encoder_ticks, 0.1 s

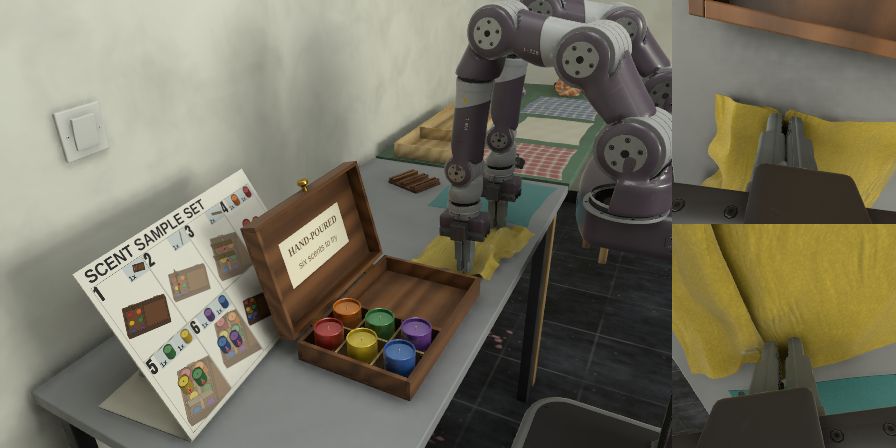R joints -19 38 25 113 8 5 -77, 345 -89 14, -3 0 -100, 100 -6 -3, 9. L joints -11 33 34 108 4 7 98, 348 133 14, -5 0 -100, 100 1 -5, 6. Torso joints 718. Base. Camera 10 1146 650, 49 -75 -45, -85 -52 -6
1835,2484,2337,3328,2144,2109,1177,9,1926,2429,2429,3281,2089,2133,3159,6,718,0,0,2048

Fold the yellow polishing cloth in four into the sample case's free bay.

1844,2486,2353,3302,2191,2137,1123,4,1928,2441,2426,3269,2097,2151,3149,1,717,0,0,2048
